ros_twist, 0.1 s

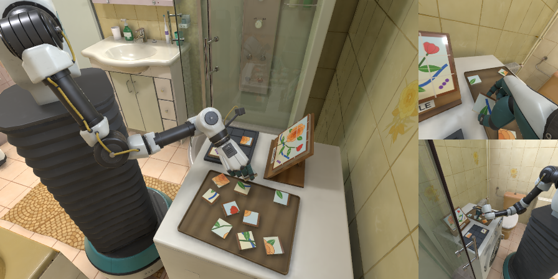R 451 -488 68, 37 -13 -92, -13 -99 8, 28, tips 15 16 124, 15 74 125, 6 45 62, -10 42 56, -22 42 51. Base. Camera 108 -892 674, 34 67 -66, 88 -48 -4

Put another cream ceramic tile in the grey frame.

twist: {linear: {x: 0.011, y: 0.242, z: -0.028}, angular: {x: 0.28, y: 0.16, z: -1.21}}
gripper: {position: 0.013}
thumb: {thumb_x: 0.000, thumb_y: 0.000, thumb_z: 0.000}
index: {index_x: 0.000, index_y: 0.000, index_z: 0.000}
middle: {middle_x: 0.000, middle_y: 0.000, middle_z: 0.000}
ring: {ring_x: 0.000, ring_y: 0.000, ring_z: 0.000}
little: {little_x: 0.000, little_y: 0.000, little_z: 0.000}
cmd_vel: {linear: {x: 0.000, y: 0.000}, angular: {z: 0.00}}
